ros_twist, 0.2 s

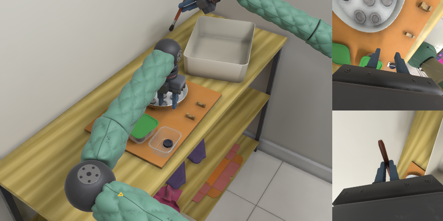R 1086 -322 259, 72 45 -53, -34 -44 -83, 11. L 823 -16 101, -1 0 -100, -91 -41 1, 41. Camera 72 632 972, 56 -48 -67, -65 -76 0

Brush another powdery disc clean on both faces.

right_twist: {linear: {x: -0.005, y: -0.003, z: 0.004}, angular: {x: 0.00, y: 0.00, z: 0.00}}
right_gripper: {position: 0.000}
left_twist: {linear: {x: 0.176, y: -0.156, z: -0.006}, angular: {x: 0.02, y: -0.02, z: 0.14}}
left_gripper: {position: 0.041}
